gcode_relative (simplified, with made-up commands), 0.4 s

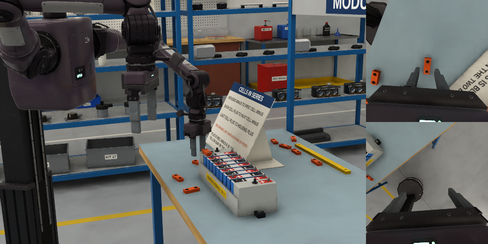R 454 -378 366, 0 0 -100, 0 -100 0, 110. L 415 379 52, 0 0 -100, 52 85 0, 38. Base. Camera 808 -1437 638, -23 94 -24, 97 23 -3

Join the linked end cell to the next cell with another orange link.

T1 G91 G1 X0.3 Y0.0 Z-0.1
T2 G91 G1 X0.9 Y0.3 Z-15.7
